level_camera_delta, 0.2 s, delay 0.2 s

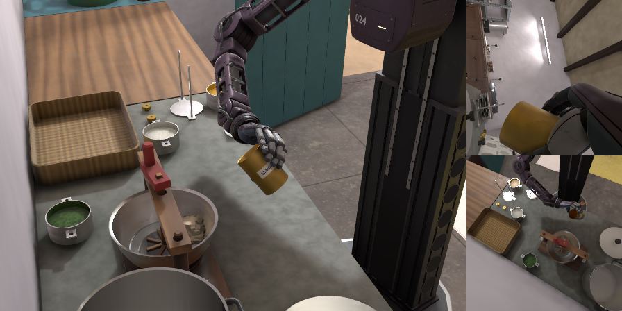R 55 620 896, -8 38 -92, 66 -67 -33, 52, tips 15 5 105, 17 70 106, 4 69 105, -11 68 102, -22 74 92. Base. Camera 782, -1 55 84, 100 1 0

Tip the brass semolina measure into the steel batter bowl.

R526499557498471524485t500524497i500487499m500495499r500497500l499501499 B500500500
